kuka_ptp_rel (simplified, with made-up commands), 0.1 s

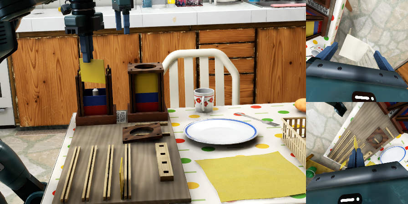R joints 114 44 -96 114 -72 93 -75, 394 -162 276, 2 -2 -100, 59 81 -1, 1. L joints 111 60 -99 87 -80 99 -138, 487 371 279, 1 0 -100, -26 97 0, 110. Torso joints 347. Base. Camera 515 -1469 532, 4 96 -29, 100 -5 -3

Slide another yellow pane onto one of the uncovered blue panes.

R: PTP_REL {A1 -0.59, A2 -4.39, A3 1.07, A4 -1.02, A5 0.06, A6 -0.40, A7 -1.30}
R: GRIP(0.5)
